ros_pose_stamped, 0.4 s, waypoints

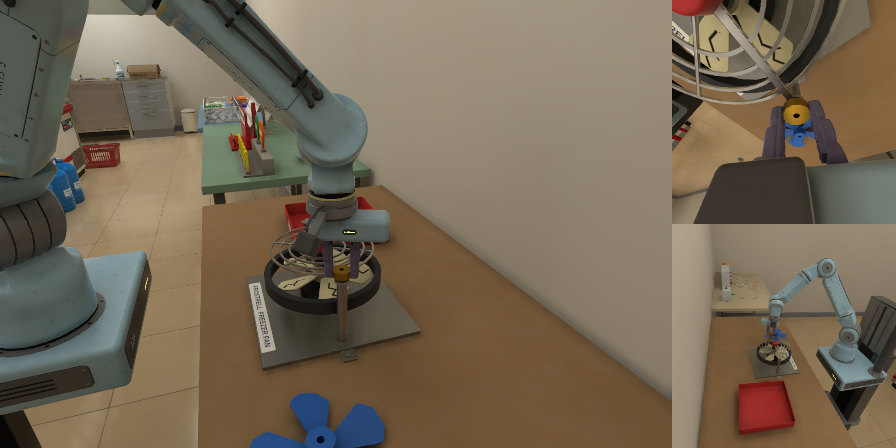R 497 -162 140, 0 0 -100, 92 -40 0, 25. Base. Camera 356 -621 429, 28 87 -41, 95 -31 -2
pose: {position: {x: 0.4966, y: -0.1622, z: 0.1402}, orientation: {x: -0.836, y: -0.549, z: -0.001, w: 0.002}}
gripper: {position: 0.0249}
base: {forward: 0.0000, left: 0.0000, turn_left: 0.000}

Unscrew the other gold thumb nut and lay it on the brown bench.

pose: {position: {x: 0.4971, y: -0.1723, z: 0.1412}, orientation: {x: -0.538, y: -0.843, z: -0.004, w: 0.000}}
gripper: {position: 0.0161}
base: {forward: 0.0000, left: -0.0001, turn_left: 0.000}
